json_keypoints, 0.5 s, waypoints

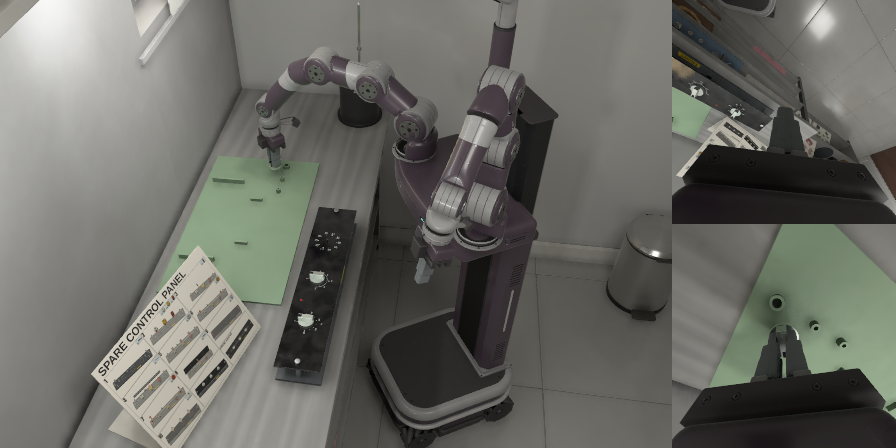R 405 -542 882, 0 -1 -100, -22 98 -1, 12. L 292 327 1146, 21 0 -98, 1 100 0, 0. Base. Camera 807 1234 2309, -23 -68 -69, -93 35 -3
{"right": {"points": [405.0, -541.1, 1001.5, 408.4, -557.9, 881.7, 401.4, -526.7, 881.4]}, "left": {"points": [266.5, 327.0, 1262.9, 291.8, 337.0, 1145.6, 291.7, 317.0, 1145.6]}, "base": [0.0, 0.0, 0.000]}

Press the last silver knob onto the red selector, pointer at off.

{"right": {"points": [391.6, -349.8, 1047.6, 389.6, -359.7, 927.7, 391.8, -339.9, 927.6]}, "left": {"points": [266.2, 328.4, 1262.7, 291.6, 338.2, 1145.4, 291.5, 318.2, 1145.4]}, "base": [0.0, 0.1, 0.000]}
